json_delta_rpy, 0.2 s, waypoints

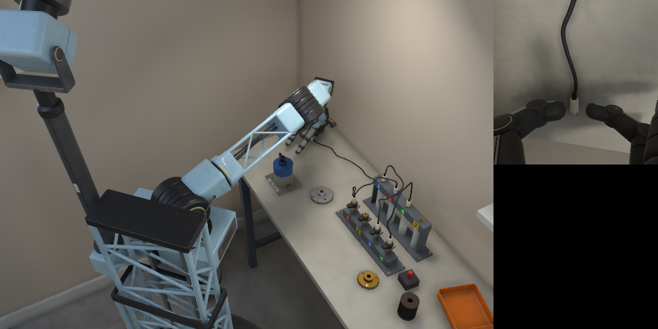R 908 -164 22, 1 14 -99, -89 46 6, 27, tips 0 -26 158, 30 123 159, 0 24 160, -30 124 157. Base. Camera -743 -604 1523, 65 31 -70, 36 -93 -7

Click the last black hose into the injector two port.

{"arm": {"position": {"x": -0.3, "y": 0.3, "z": -16.8}, "rotation": {"roll": -0.1, "pitch": -0.2, "yaw": -0.1}, "thumb": {"thumb_x": 0.0, "thumb_y": 0.0, "thumb_z": 0.1}, "index": {"index_x": 0.0, "index_y": 2.2, "index_z": -1.6}, "middle": {"middle_x": 0.0, "middle_y": -0.1, "middle_z": 0.1}, "ring": {"ring_x": 0.0, "ring_y": 0.7, "ring_z": -0.7}}, "base": {"forward": -0.1, "left": 0.0, "turn_left": 0.0}}
